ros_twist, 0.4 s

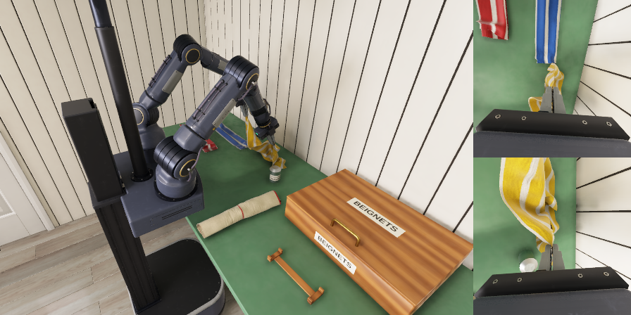R 595 -48 166, 44 0 -90, 90 0 44, 3. L 583 177 234, 22 0 -98, 98 0 22, 2. Base. Camera -136 -897 794, 44 71 -55, 85 -53 -1

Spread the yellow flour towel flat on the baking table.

right_twist: {linear: {x: -0.008, y: -0.015, z: 0.125}, angular: {x: -0.01, y: 0.17, z: 0.00}}
right_gripper: {position: 0.003}
left_twist: {linear: {x: 0.004, y: 0.022, z: 0.075}, angular: {x: 0.00, y: -0.06, z: -0.01}}
left_gripper: {position: 0.002}
cmd_vel: {linear: {x: 0.000, y: 0.000}, angular: {z: 0.000}}
